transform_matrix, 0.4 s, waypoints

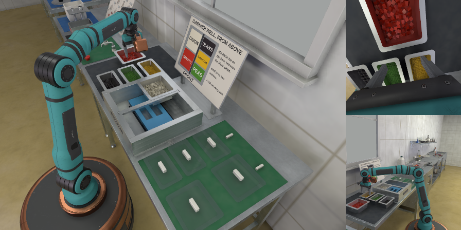R 478 566 136, 0 -1 -100, 95 30 0, 90. Base. Camera 430 -716 887, 15 68 -72, 98 -22 0
matrix: -0.300 0.954 0.003 0.478 0.954 0.300 -0.009 0.566 -0.010 0.000 -1.000 0.136; gripper: 0.090
base: 0.000 0.000 0.000

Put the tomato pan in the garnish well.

matrix: -0.302 0.953 0.001 0.453 0.953 0.302 -0.001 0.665 -0.001 0.001 -1.000 0.112
